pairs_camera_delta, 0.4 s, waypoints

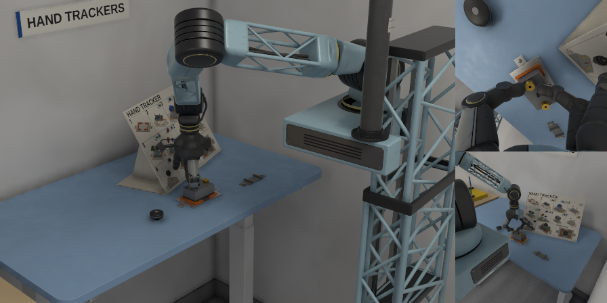R -115 103 2095, 0 93 37, -21 -36 91, 20, tips 0 -23 158, 30 125 157, 0 20 160, -30 125 157. Base. Camera 1791, 0 -93 -38

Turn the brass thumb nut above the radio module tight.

position x=+2 y=+2 z=+0 rotation rx=+0.0 ry=+7.8 rz=+3.1 grip=-11 thumb thumb_x=+0 thumb_y=+2 thumb_z=+0 index index_x=+0 index_y=+0 index_z=+0 middle middle_x=+0 middle_y=-8 middle_z=+0 ring ring_x=+0 ring_y=+0 ring_z=+0
